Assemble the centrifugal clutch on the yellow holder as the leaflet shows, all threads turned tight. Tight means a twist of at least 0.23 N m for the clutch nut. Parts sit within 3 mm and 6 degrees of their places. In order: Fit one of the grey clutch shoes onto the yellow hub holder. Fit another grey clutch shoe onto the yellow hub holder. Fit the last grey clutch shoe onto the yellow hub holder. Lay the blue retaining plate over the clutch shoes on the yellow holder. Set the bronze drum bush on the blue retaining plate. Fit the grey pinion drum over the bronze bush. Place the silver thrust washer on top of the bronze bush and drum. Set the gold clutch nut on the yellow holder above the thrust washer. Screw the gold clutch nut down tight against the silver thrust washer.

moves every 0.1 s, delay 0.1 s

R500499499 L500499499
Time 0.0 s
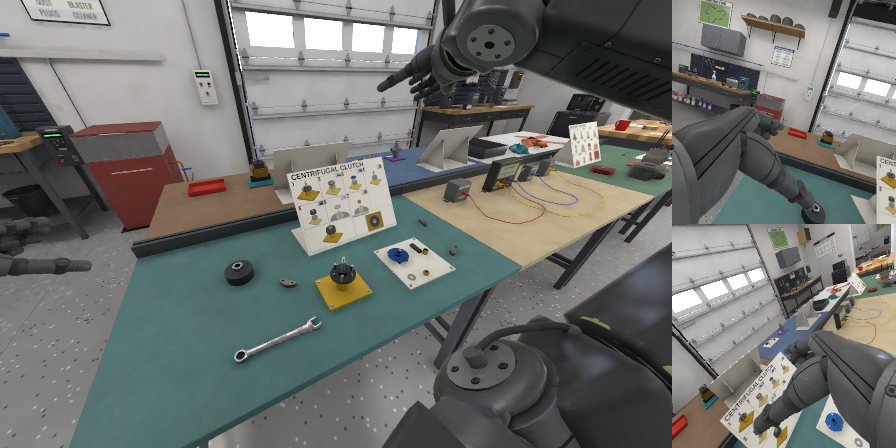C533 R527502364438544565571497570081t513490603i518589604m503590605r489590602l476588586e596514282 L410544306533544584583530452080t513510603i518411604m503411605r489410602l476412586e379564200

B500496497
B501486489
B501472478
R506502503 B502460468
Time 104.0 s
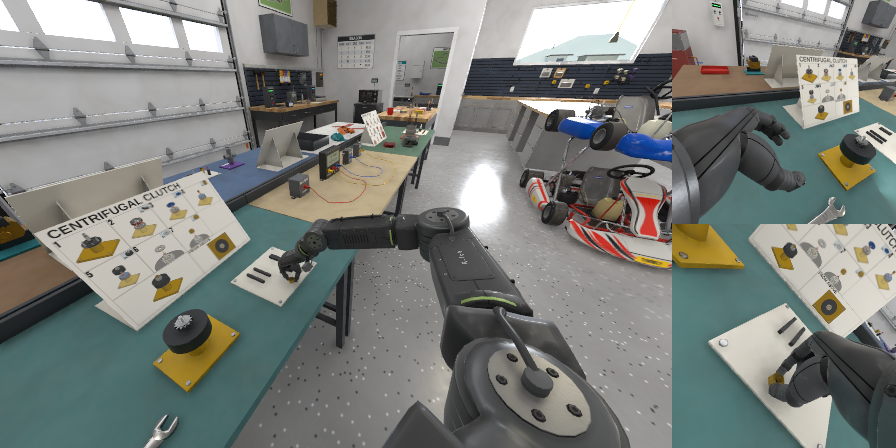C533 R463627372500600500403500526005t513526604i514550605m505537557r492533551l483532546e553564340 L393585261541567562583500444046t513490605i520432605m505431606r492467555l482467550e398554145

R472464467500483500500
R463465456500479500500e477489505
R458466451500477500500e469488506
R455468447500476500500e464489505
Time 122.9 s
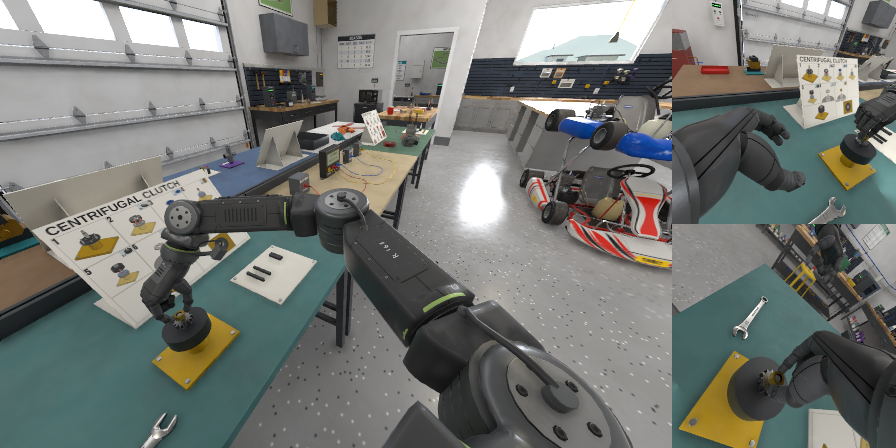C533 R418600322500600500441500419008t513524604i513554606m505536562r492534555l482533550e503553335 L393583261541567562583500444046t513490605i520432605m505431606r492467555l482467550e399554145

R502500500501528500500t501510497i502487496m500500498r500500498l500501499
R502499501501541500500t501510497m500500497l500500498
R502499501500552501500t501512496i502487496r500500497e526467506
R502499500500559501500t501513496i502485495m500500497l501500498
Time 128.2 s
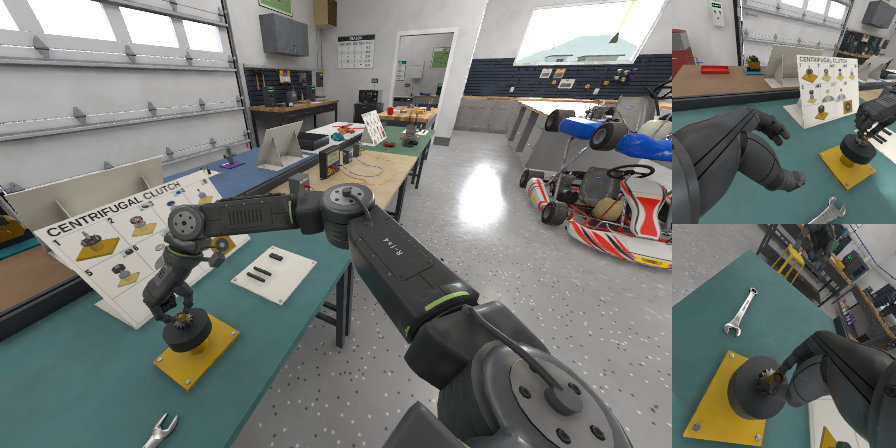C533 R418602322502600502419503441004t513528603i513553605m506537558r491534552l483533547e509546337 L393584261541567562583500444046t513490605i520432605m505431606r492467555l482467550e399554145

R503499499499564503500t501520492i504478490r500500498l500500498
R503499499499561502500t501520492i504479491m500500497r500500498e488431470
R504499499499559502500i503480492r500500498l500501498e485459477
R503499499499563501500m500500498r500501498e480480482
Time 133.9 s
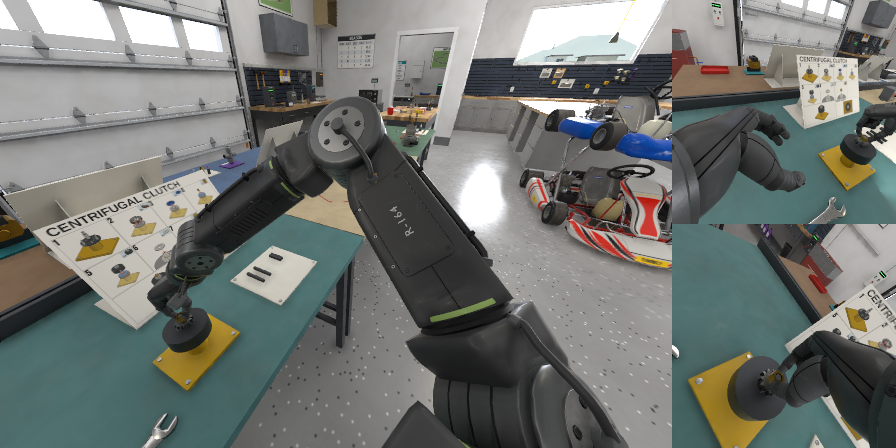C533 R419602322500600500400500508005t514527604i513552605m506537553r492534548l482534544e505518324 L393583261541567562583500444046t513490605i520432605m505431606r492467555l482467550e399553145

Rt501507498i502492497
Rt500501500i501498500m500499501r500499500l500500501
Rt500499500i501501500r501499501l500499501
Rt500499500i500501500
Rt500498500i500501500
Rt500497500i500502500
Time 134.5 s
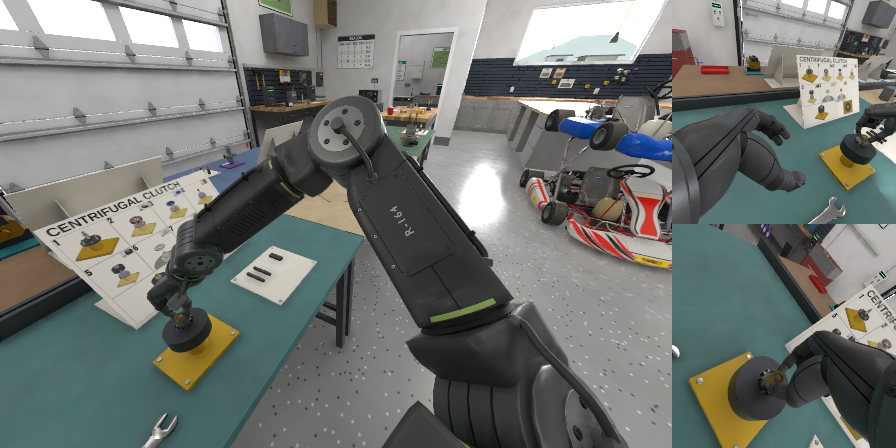C533 R419602322500600500400500507008t514525604i513555605m506537554r492534549l482533544e505518324 L393584261541567562583500444046t513490605i520432605m505431606r492467555l482467550e399553145

Rt500497500i500503500
Rt500497500m500500501r500500501l500500501
Rt499497500m500500505r499500503l501499502
Ri499501500m500499506r499499503l500499504
Rt499499501m499500505r500499503
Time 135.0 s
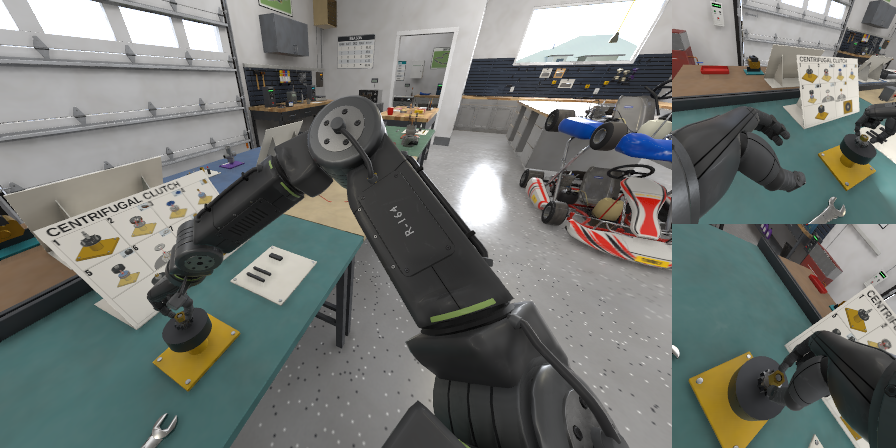C533 R419602322500600500400500507013t514521604i513557605m506537557r492534551l482533545e505518324 L393584261541567562583500444046t513490605i520432605m505431606r492467555l482467550e399553145

Rt499499501m499500504r500500502l500500502
R501499500i500501500m500500502r500500502l501500501
R501497500m500500502l501500501
R501495500r500500502l500500501e504505506
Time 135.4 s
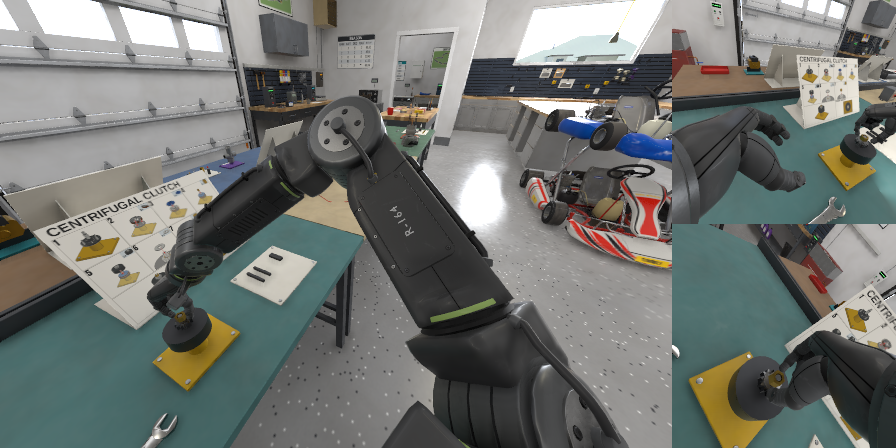C533 R418601322500600500400500507015t513520605i513559605m505536562r492533554l482532549e505518325 L393584261541567562583500444046t513490605i520432605m505431606r492467555l482467550e399553145

R502494500l500500501e506507508
R502494500500502500500l500500501e505506507
R502496500500506500500e502503503
R501497500500509500500e500500500
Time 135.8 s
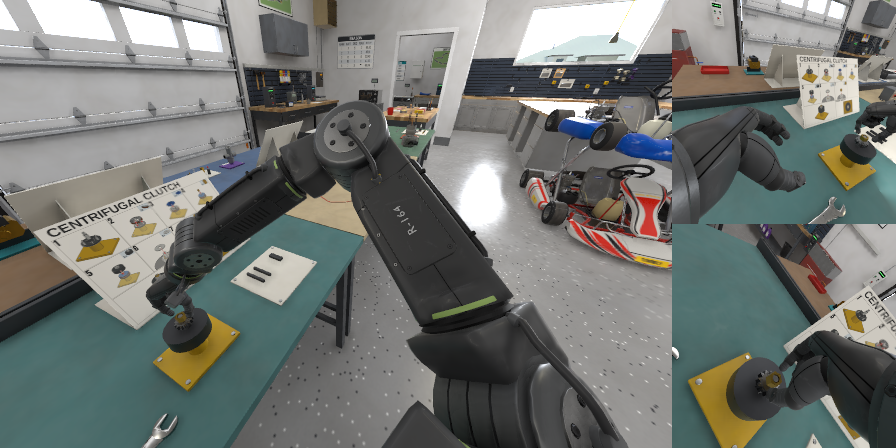C533 R419600322500600500400500509015t513520605i513559605m505536562r492533555l482532550e507520326 L393584261541567562583500444046t513490605i520432605m505431606r492467555l482467550e399553145

R501498499500511500500
R501499499500510501500e497498497
R502499500500507501500
hold
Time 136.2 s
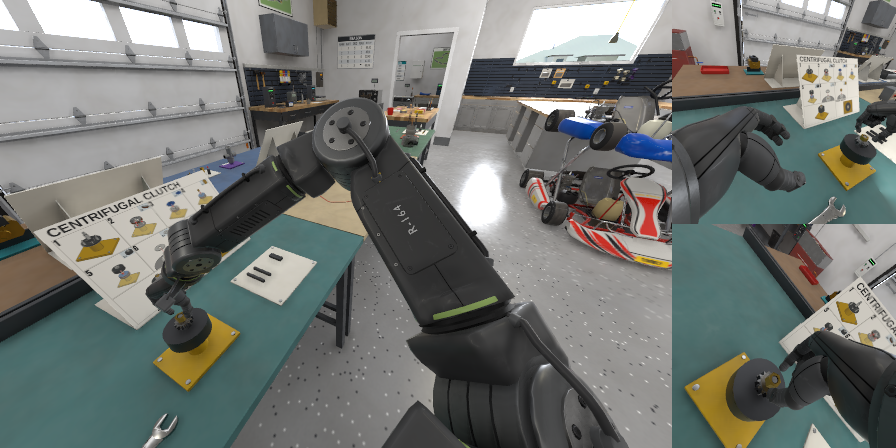C533 R418600322500600500402500520015t513520605i513559605m505536562r492533555l482532550e506519325 L393584261541567562583500444046t513490605i520432605m505431606r492467555l482467550e399553145

R501499500500502500500
hold
hold
hold
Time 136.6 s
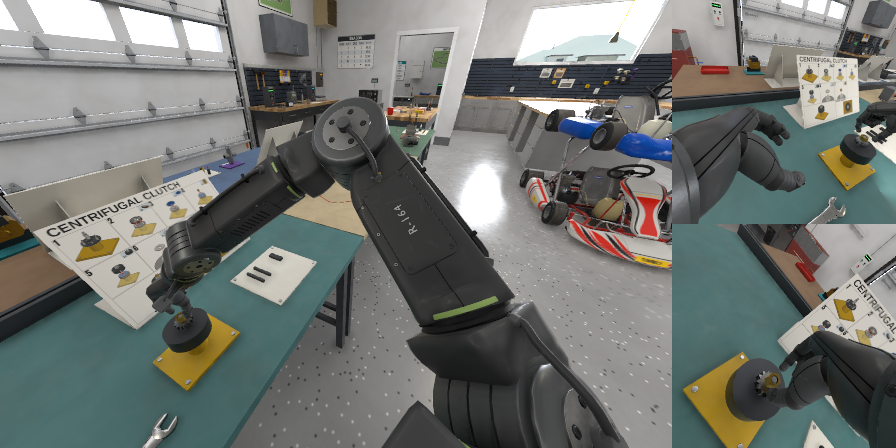C533 R418600322500600500402500522015t513520605i513559605m505536562r492533555l482532550e506519325 L393584261541567562583500444046t513490605i520432605m505431606r492467555l482467550e399553145

hold
R502498500500496500500t500502500i500499500
R502497500500490500500t500504499i500497499e508514512
R502497500500477500500t501510498i501492499m500500499r500501499l500501499
R502498500500464500500t500502500i500499500m500501500r500501500l500501500
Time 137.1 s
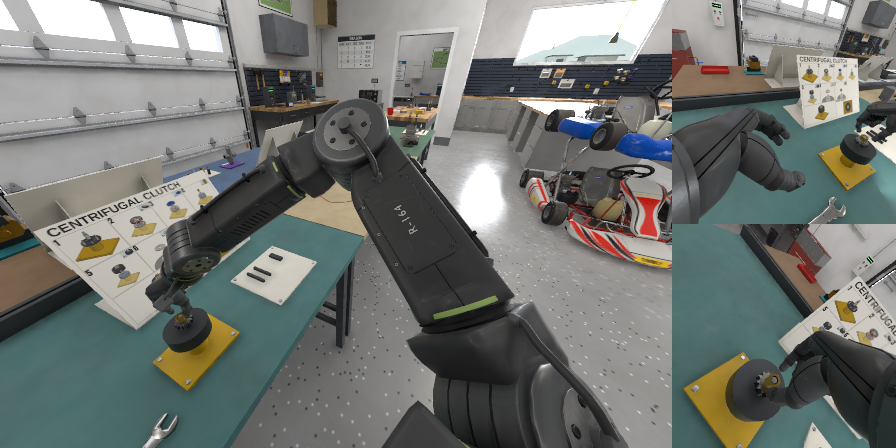C533 R418599322501600501401501516011t513523604i513557605m505536562r492533555l482532550e508522328 L393584261541567562583500444046t513490605i520432605m505431606r492467555l482467550e399553145

R502499500499451500500t500505499i500496499m500500499
R501500501499443500500t499495501i499503501m500500501r500500501l500500501
R502503501499437501500
R502505501498435501500t500495501e476556502
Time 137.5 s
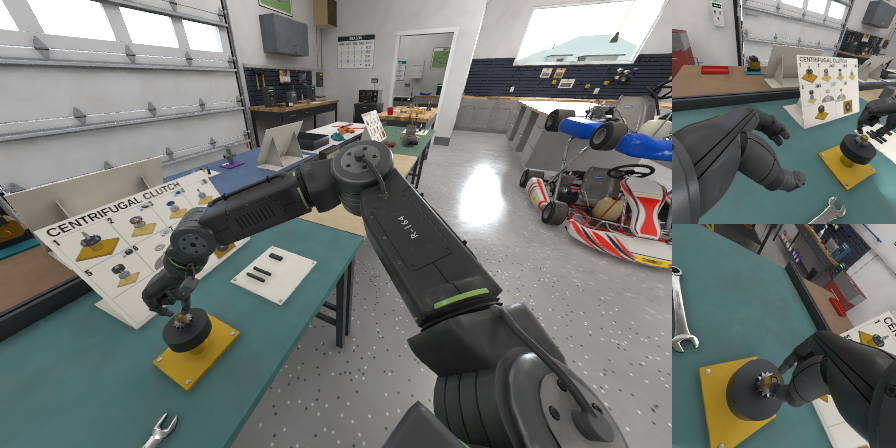C533 R418599322502600502409503458010t512524604i513556605m505536562r492534555l482533550e510541336 L393584261541567562583500444046t513490605i520432605m505431606r492467555l482467550e399553145

R502507500498434501500e463540490
R501507499498437501500e454528481
R501505497498453502500
hold
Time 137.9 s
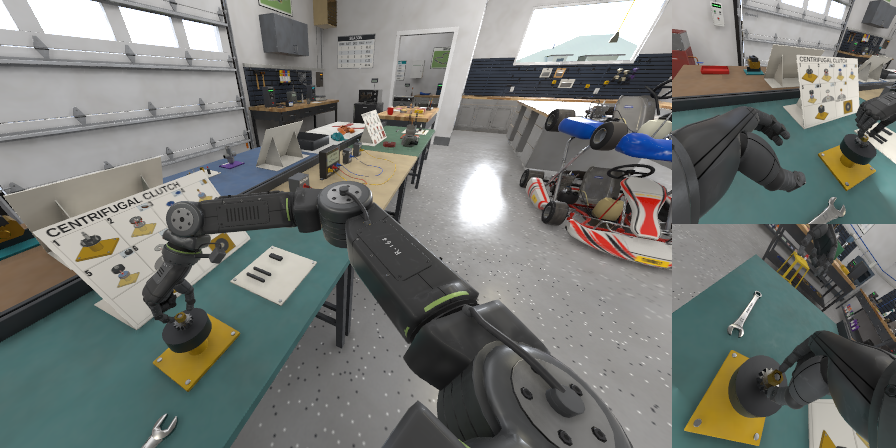C533 R418601322501600501448501414013t513521605i513557606m505536562r492534555l482533550e499552333 L393584261541567562583500445046t513490605i520432605m505431606r492467555l482467550e399553145

hold
R502500500500495500500
hold
hold
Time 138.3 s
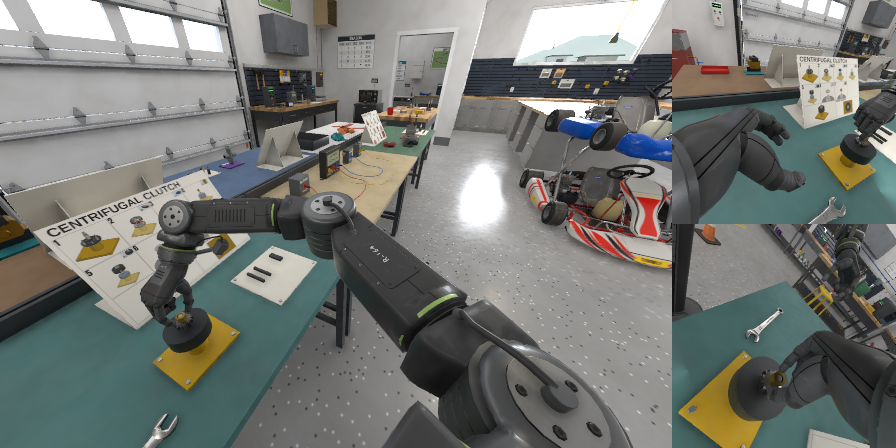C533 R418602322500600499464499407013t513521605i513557606m505536562r492534555l482533550e497554332 L393584261541567562583500444046t513490605i520432605m505431606r492467555l482467550e399553145

hold
R501499500501502500500t500504500i500496500
R502499500501505500500t500505499i500495499
R502499500500512500500t501515496i502486496m500500498r500500498l500500499
